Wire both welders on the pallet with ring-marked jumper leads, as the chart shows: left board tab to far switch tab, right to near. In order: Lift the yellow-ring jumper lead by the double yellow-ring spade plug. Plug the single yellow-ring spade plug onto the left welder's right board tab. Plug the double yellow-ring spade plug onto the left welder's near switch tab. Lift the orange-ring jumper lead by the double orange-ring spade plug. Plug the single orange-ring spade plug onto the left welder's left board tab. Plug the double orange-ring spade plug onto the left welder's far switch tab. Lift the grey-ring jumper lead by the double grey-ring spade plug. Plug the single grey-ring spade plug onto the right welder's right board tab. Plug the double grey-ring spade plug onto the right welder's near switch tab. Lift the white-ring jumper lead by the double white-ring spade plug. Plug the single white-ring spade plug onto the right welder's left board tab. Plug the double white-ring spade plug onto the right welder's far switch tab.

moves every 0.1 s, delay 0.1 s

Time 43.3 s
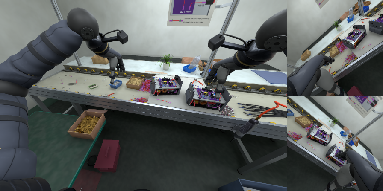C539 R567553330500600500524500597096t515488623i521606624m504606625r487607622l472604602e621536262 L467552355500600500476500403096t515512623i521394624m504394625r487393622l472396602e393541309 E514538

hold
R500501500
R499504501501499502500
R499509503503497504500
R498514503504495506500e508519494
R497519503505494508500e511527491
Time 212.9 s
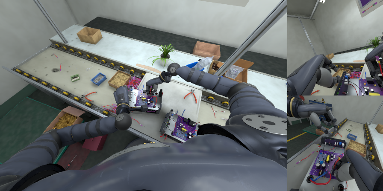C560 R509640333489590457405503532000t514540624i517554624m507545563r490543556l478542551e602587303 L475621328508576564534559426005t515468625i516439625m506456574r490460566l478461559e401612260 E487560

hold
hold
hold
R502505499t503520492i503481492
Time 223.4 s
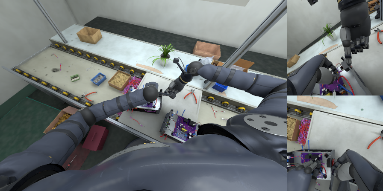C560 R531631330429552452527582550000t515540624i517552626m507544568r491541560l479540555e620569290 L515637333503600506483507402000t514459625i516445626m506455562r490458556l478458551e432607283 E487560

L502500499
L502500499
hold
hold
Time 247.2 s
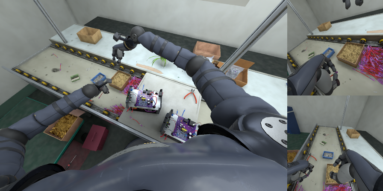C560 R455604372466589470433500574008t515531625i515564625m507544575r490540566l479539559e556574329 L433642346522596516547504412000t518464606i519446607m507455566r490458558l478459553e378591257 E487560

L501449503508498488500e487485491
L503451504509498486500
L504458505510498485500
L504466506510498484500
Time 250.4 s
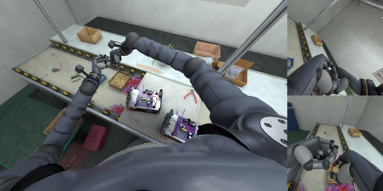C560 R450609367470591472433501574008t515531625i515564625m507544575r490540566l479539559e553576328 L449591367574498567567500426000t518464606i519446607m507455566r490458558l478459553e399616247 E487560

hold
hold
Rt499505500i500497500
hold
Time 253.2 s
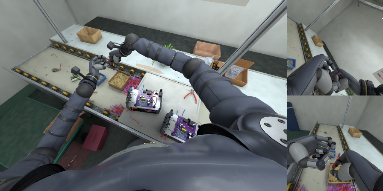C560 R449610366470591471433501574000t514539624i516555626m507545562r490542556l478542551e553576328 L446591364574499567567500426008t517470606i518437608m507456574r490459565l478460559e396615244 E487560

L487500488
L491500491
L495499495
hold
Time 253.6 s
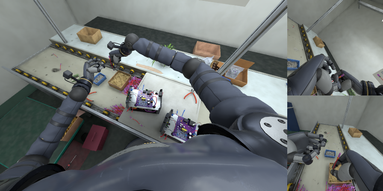C560 R449610366470591471433501574000t514539624i516555626m507545562r490542556l478542551e553576328 L440591359574499567567500426008t517470606i518437608m507456574r490460566l478461559e391613238 E487560

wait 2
Lt500501502i499498503
Lt501507509i498490511
Lt501518517i497475517
Lt500531515i498467512
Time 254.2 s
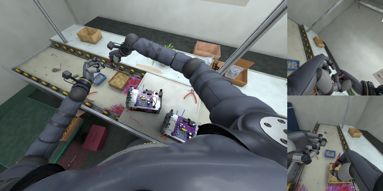C560 R449610366470591472433501574000t514539624i516555626m507545562r490542556l478542551e553576328 L440591359574498567567500426012t518472610i517433613m507456574r490460566l478461559e391613237 E487560

Lt498531507i500474504
Lt498522501i501486500
Lt498511499i501493499
Lt498505499i500497499
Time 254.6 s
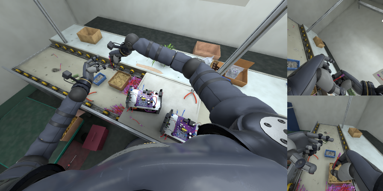C560 R449610366470591472433501574000t514539624i516555626m507545562r490542556l478542551e553576328 L440591359574498567567500426065t517507624i515398625m507456574r490460566l478461559e391613237 E487560

hold
hold
Lt500501500
hold
hold
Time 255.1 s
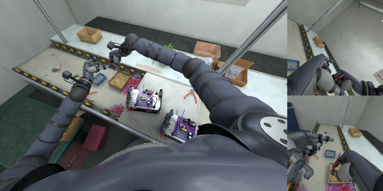C560 R449610366470591472433501574000t514539624i516555626m507545562r490542556l478542551e553576328 L440591359574498567567500426071t515512623i515397625m507456574r490460566l478461559e391613237 E487560

R512503493499496500500 Lt500494502i500505501
R524506486497492500500 Lt500493502i500505501
R534508482496489501500 Lt500494501i500503500
R539508480496487501500 L503500498t500496500i500498499
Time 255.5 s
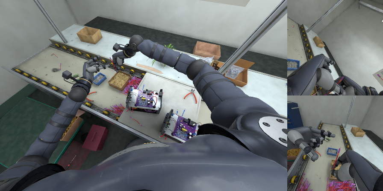C560 R455611363471590468429502570000t514539624i516555626m507545562r490542556l478542551e558578327 L440591359574498567567500426063t515508624i515404627m507456574r490460566l478461559e391613237 E487560

R541509478495486500500e535505491 L510503490497501505500t500497499
R541509476495486501500e534504490 L518506481493501510500t500496500i500496498
R541509476495486501500 L524508475491501513500t500495500i500496498
R541509476494486501500 L529509472490502515500t500494500i500495498
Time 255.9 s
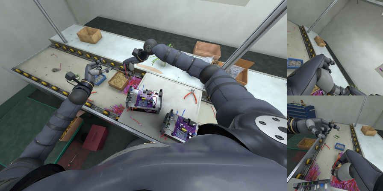C560 R474616351479587456415505552000t514539624i516555626m507545562r490542556l478542551e573581323 L445593353574510566566501425055t515502624i515407627m507456574r490460566l478461559e388611236 E487560

R542510476494485501500 L530510474490502516500i500491498
R542510477495485500500 L528510478492501516500t500495500e498496511
R541510477495486500500 L526511483494500517500t500495500
R538511478495487501500 L523511488496499518500t500495500
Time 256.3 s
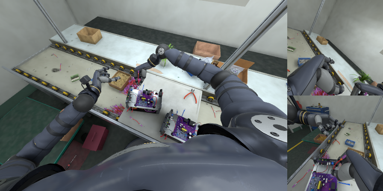C560 R493620341488584446406508533000t514539624i516555626m507545562r490542556l478542551e586583317 L458599342569536562564507424052t515495624i515400626m507456574r490460566l478461559e386608238 E487560

R529519483496490501500 L521511493498499519500t500495500
R519525490497493500500 L520512496499499519500t500496500
R509525496 L519512497500498518500t500496500e518509518
R502519499 L518512498500498518500t500496500e519508517
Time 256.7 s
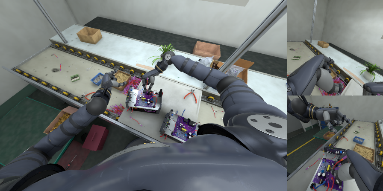C560 R504627335494581441402508520000t514539624i516555626m507545562r490542556l478542551e592586312 L465604339557554562562521425047t515490624i515399625m507456574r490460566l478461559e392612245 E487560

R500511499 L518513498500498519500e521508516
L519514497500498519500t500497500
L518517497500498517500
L515521498500499514500t500498500
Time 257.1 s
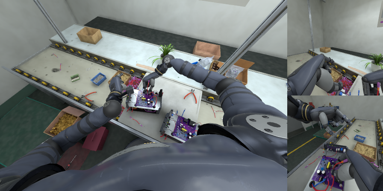C560 R504632334495581441402508519000t514539624i516555626m507545562r490542556l478542551e592588310 L474612338535568564555540427043t515486624i515399625m507456574r490460566l478461559e402616252 E487560

L508522499500500508500t500498500
L502520499e501502496
R499500500 L500512499
Lt500503500
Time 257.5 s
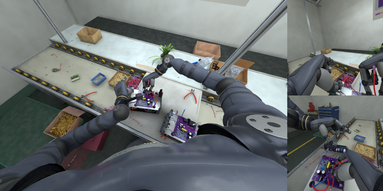C560 R504632334495581441402508519000t514539624i516555626m507545562r490542556l478542551e592588310 L476620338527572564551546427041t515484624i515399625m507456574r490460566l478461559e406618252 E487560

L500500500t500499500i500504501m500500499r500500499l500500499
Lt499500500i500502500m500500501r500500501l501500500
Lt500498500i500502500r500500501
hold
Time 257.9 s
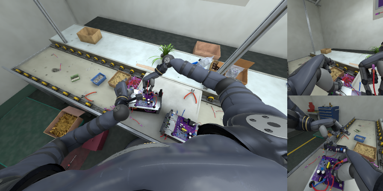C560 R504632334495581441402508519000t514539624i516555626m507545562r490542556l478542551e592588310 L476621338528572564551546427039t515484624i515404627m507456574r490460566l479461559e406618252 E487560

hold
Lt500499500
Lt500499500
Lt500501500i500494499m500500499
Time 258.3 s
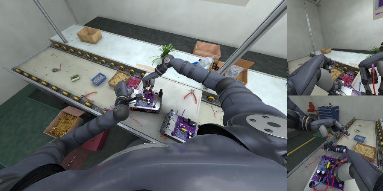C560 R504632334495581441402508519000t514539624i516555626m507545562r490542556l478542551e592588310 L476621338528572564551546427037t515483624i516407627m507456575r490460566l479461559e406618252 E487560

Lt500497500i499498500m500500497r500499498l500500499
Lt500499500i500496498m499500500r500499500l500500501
Lt500498500i500499499m500500501r500500501l500500501
Lt500498500i500501499r500500501
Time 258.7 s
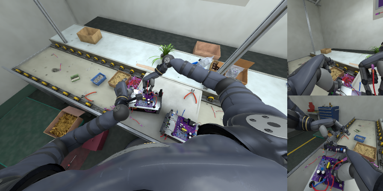C560 R504632334495581441402508519000t514539624i516555626m507545562r490542556l478542551e592588311 L476621338528572564551546427037t515482624i515404626m506456574r490459566l479461559e406618252 E487560

Li500504500
Li500504500
Lt500499500i500504500
Lt500499500i500504500
